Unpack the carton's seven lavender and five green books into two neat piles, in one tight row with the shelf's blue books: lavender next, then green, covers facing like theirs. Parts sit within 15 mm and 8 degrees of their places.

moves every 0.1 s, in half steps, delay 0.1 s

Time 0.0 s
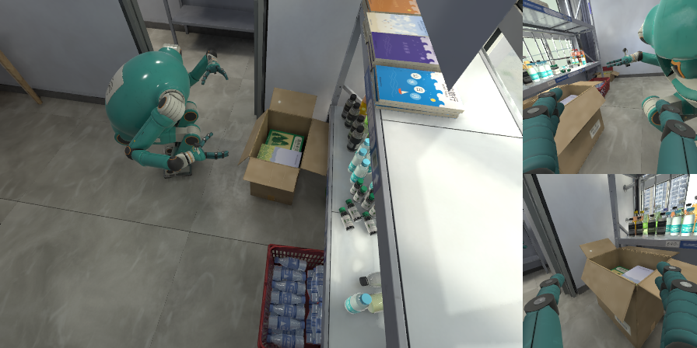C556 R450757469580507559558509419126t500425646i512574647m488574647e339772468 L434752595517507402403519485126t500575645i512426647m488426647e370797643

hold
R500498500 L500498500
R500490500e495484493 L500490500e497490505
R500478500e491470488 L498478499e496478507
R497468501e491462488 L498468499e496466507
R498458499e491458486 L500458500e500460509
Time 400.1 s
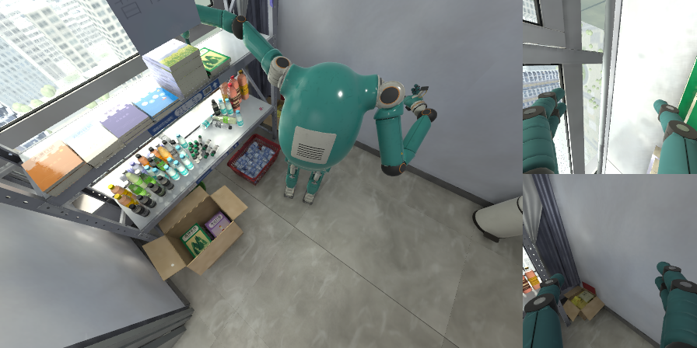C560 R680676477492507599599509507126t500425646i512574647m488574647e640695364 L363638565449576539561564454126t500572646i512429646m488429647e464609526

L506516496
L508508494e514492506
L510502494e514490506
L510500492
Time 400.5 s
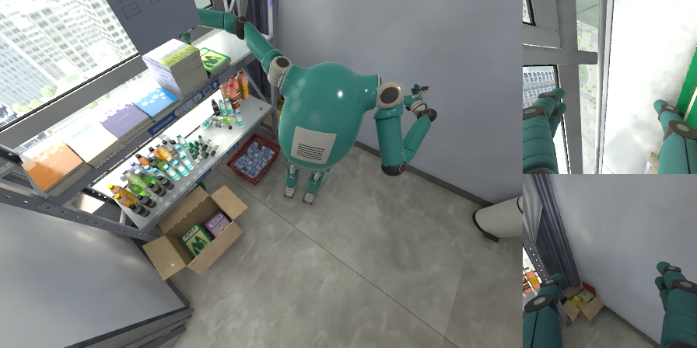C560 R680676477492507599599509507126t500425646i512574647m488574647e640695364 L364640564449576540560564453126t500572646i512429646m488429647e466609527

L512500490t500502499
L512500490
L510500492t500504498
L506500494t500505498
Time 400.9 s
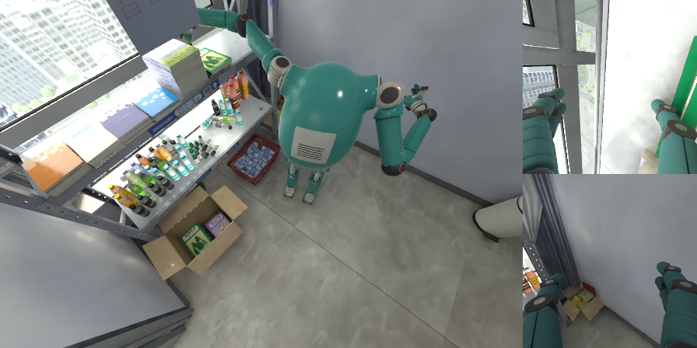C560 R680676477492507599599509507126t500425646i512574647m488574647e640695364 L367640562449576540560564453123t500569647i512429646m488429647e469608528

Lt500505498
hold
Lt500506497
L500498500
L496492504t500507497
L492484508
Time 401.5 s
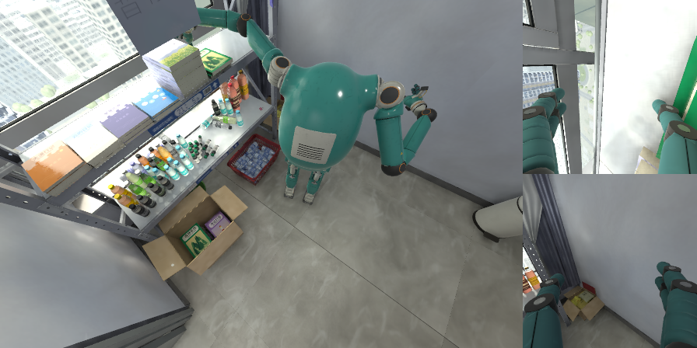C560 R680676477492507599599509507126t500425646i512574647m488574647e640695364 L367640562449576540560564453125t500571645i512429646m488429647e469608529

L492470506t500502500
L498460504t500497501
L508452498t500496502
L518450490
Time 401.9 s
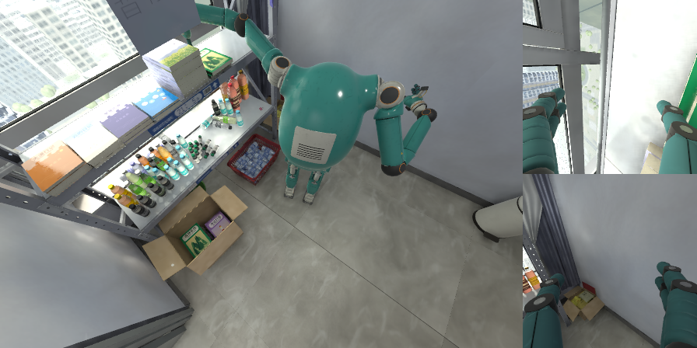C560 R680676477492507599599509507126t500425646i512574647m488574647e640695364 L366634563449577539561564453126t500576644i512429646m488429647e467606526

L532460478500500500500
L546476468500500498500e550474518
L562488458498500498500
L572496448498500498500
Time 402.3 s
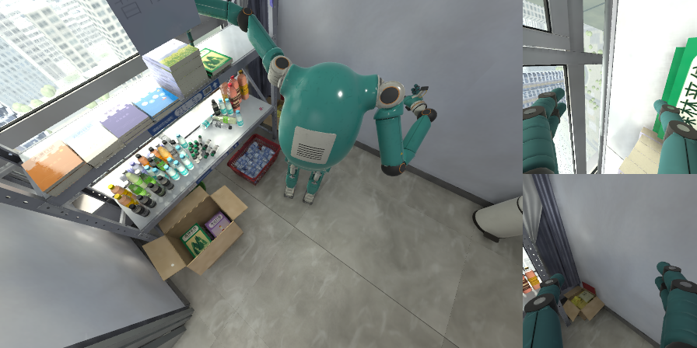C560 R680676477492507599599509507126t500425646i512574647m488574647e640695364 L373626559450577540561564453126t500572645i512429646m488429647e473601528

L574500446498500496500
L574502446
L574502444
L574502444496500496500
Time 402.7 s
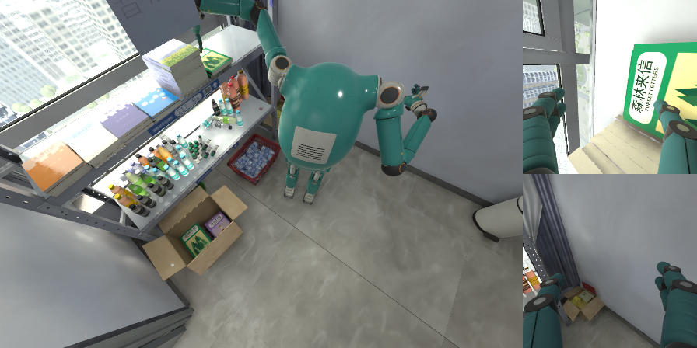C560 R680676477492507599599509507126t500425646i512574647m488574647e640695364 L389625547451578539562563452126t500572646i512429646m488429647e488598534

L574502446e552490506
L574502446498500496500e554490504
L574502444498500496500e552490502
L574504446496500496500
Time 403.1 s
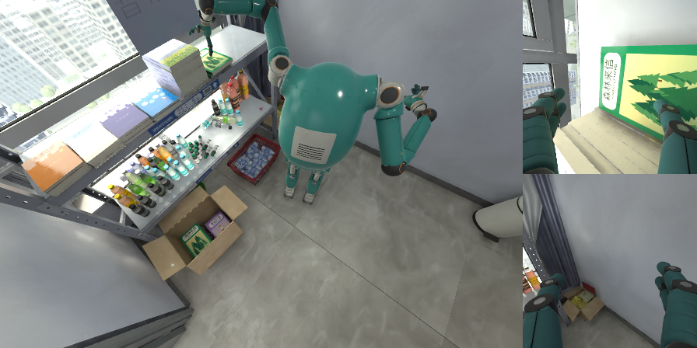C560 R680676477492507599599509507126t500425646i512574647m488574647e640695364 L407625533452579538563561452126t500572646i512429646m488429647e504596536

L570506450496500496500
L562508454
L546516466
L528524478498500498500
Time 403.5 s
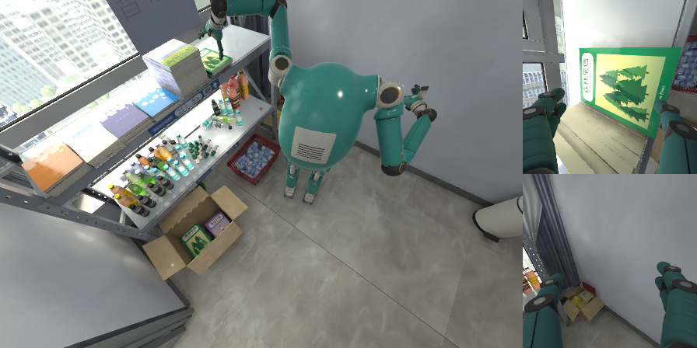C560 R680676477492507599599509507126t500425646i512574647m488574647e640695364 L420626523453580536564559451126t500572646i512429646m488429647e511596536

L510534492
L498538502
L492532504
L492522506
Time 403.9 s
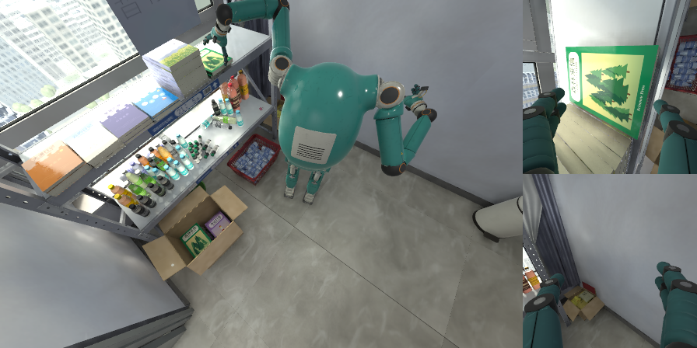C560 R680676477492507599599509507126t500425646i512574647m488574647e640695364 L424633520454581536564559450126t500572646i512429646m488429647e513599537

L490512508
L488506510
L486502510
L486500510
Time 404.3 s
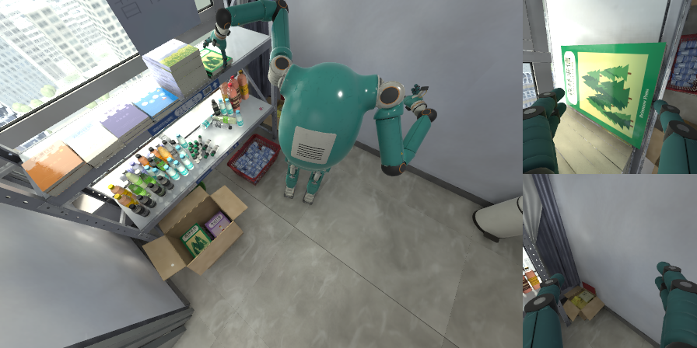C560 R680676477492507599599509507126t500425646i512574647m488574647e640695364 L422637522454581536564558450126t500572646i512429646m488429647e512600538

L486500510
L486500510t500497501
L490500508500500500500
Lt500496501
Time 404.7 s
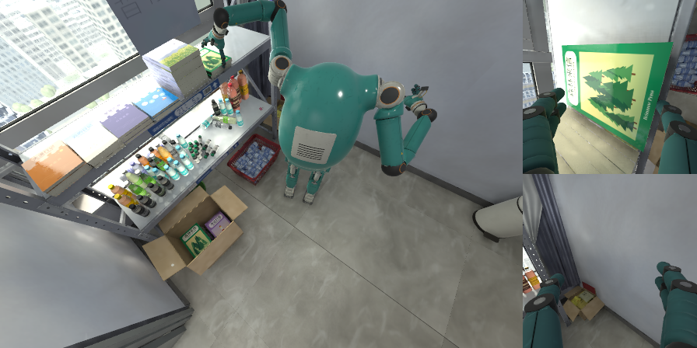C560 R680676477492507599599509507126t500425646i512574647m488574647e640695364 L419637524454581535565558450126t500575645i512429646m488429647e510600538

Lt500496501
Lt500495501
Lt500495502
B499498500
B498494500
